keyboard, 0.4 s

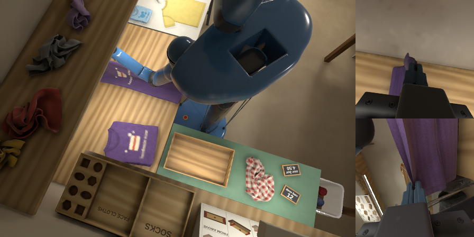R 30 1246 637, -35 34 -87, 10 94 33, 5. L -554 1176 756, -68 70 21, 31 2 95, 4. Base. Camera 1398, 0 96 27, 100 0 0

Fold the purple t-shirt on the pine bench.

R> d1 f18 w14 i3 l1 x3 L> d2 f26 w22 k1 x1
